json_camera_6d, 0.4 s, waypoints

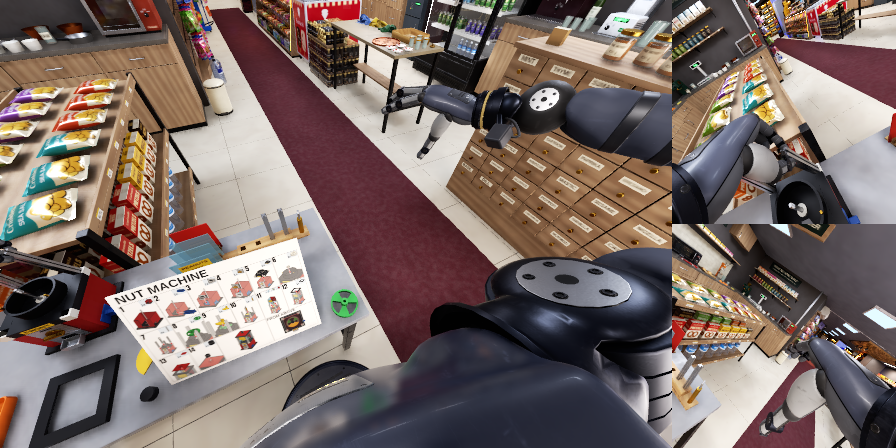R 149 -200 486, -45 22 87, -64 -76 -13, 96, tips 15 -15 122, 21 108 123, 4 108 124, -13 109 121, -28 107 101. L -755 70 513, 11 43 90, 39 81 -44, 1, tips 15 -37 124, 16 -61 125, 7 -45 62, -10 -43 56, -22 -42 51. Base. Head -27 52. Camera 736, 0 -61 -79
{"right": {"position": [0.149, -0.200, 0.486], "rotation": [-0.625, 0.613, -0.483, -0.639, -0.758, -0.134], "gripper": 0.096, "thumb": [0.015, -0.015, 0.122], "index": [0.021, 0.108, 0.123], "middle": [0.004, 0.108, 0.124], "ring": [-0.013, 0.109, 0.121], "little": [-0.028, 0.107, 0.101]}, "left": {"position": [-0.755, 0.070, 0.513], "rotation": [0.914, -0.400, 0.076, 0.391, 0.810, -0.438], "gripper": 0.001, "thumb": [0.015, -0.037, 0.124], "index": [0.016, -0.061, 0.125], "middle": [0.007, -0.045, 0.062], "ring": [-0.010, -0.043, 0.056], "little": [-0.022, -0.042, 0.051]}, "base": [0.000, 0.000, 0.000], "head": [-0.465, 0.909]}

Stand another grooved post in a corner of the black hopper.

{"right": {"position": [0.149, -0.200, 0.486], "rotation": [-0.625, 0.613, -0.484, -0.639, -0.757, -0.135], "gripper": 0.096, "thumb": [0.015, -0.015, 0.122], "index": [0.021, 0.108, 0.123], "middle": [0.004, 0.108, 0.124], "ring": [-0.012, 0.109, 0.121], "little": [-0.028, 0.107, 0.101]}, "left": {"position": [-0.745, 0.052, 0.527], "rotation": [0.922, -0.345, 0.178, 0.385, 0.755, -0.531], "gripper": 0.000, "thumb": [0.020, -0.066, 0.111], "index": [0.022, -0.032, 0.111], "middle": [0.007, -0.045, 0.062], "ring": [-0.010, -0.043, 0.056], "little": [-0.022, -0.042, 0.051]}, "base": [0.000, 0.000, 0.000], "head": [-0.464, 0.909]}
